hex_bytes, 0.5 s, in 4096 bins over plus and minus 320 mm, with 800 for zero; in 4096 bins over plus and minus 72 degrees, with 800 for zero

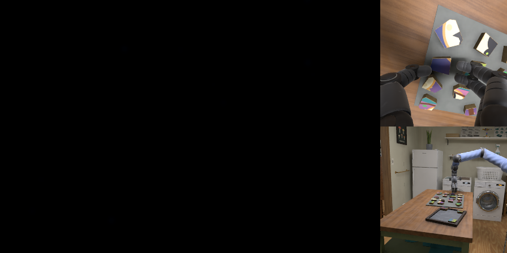R 181 355 413, -2 100 3, -81 -4 59, 50, tips 0 -37 161, 15 36 162, -15 35 162. Base. Camera 403, 0 39 92, 100 0 0

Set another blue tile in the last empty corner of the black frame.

80A7D38357F97FF7EFAAC800800800800800800800800800800800800
